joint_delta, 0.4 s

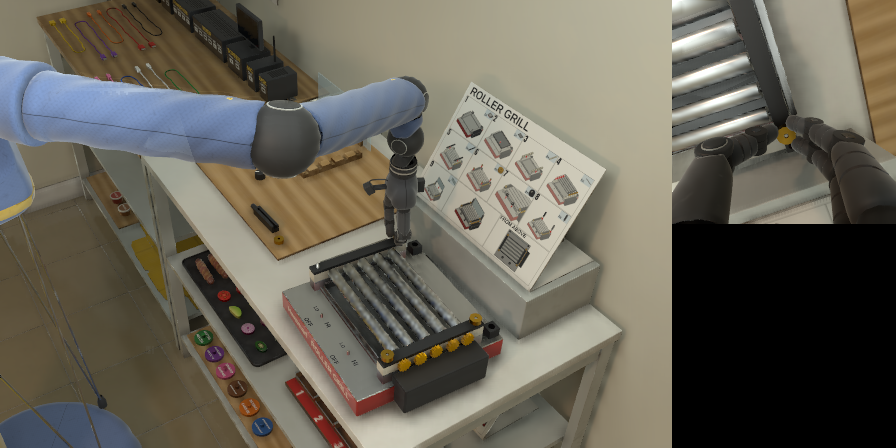R joints 90 55 -108 80 -71 4 57, 819 -550 1016, 2 3 -100, 53 85 4, 13, tips 0 -19 176, 15 12 177, -15 21 178. Torso joints 907. Base. Camera -150 -1535 2160, 48 61 -63, 78 -62 0

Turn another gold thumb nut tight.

R501499500497500500500519t500490500i500515500m500507500 B500500500
